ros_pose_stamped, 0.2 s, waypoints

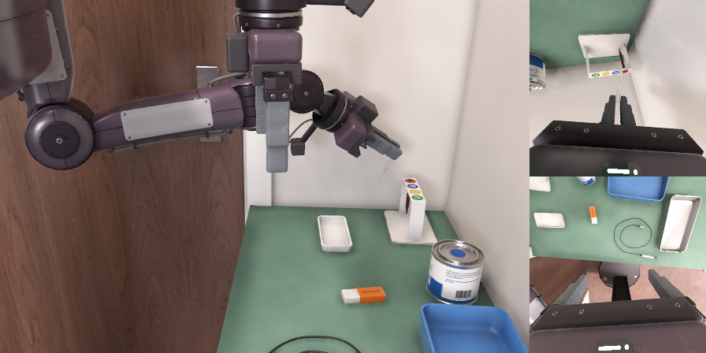R 376 -8 286, 0 0 -100, 0 -100 0, 110. L 622 282 158, 83 10 -55, 7 96 28, 8. Camera 318 -538 474, 9 91 -40, 100 -10 0
right_pose: {position: {x: 0.3759, y: -0.0083, z: 0.2863}, orientation: {x: 1.000, y: 0.000, z: -0.001, w: 0.001}}
right_gripper: {position: 0.1100}
left_pose: {position: {x: 0.6217, y: 0.2818, z: 0.1583}, orientation: {x: 0.098, y: 0.876, z: 0.108, w: 0.460}}
left_gripper: {position: 0.0081}

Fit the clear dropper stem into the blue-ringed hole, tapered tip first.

right_pose: {position: {x: 0.3758, y: -0.0079, z: 0.2863}, orientation: {x: 1.000, y: 0.000, z: -0.001, w: 0.000}}
left_pose: {position: {x: 0.6441, y: 0.2873, z: 0.1572}, orientation: {x: 0.039, y: 0.842, z: 0.058, w: 0.534}}
left_gripper: {position: 0.0059}
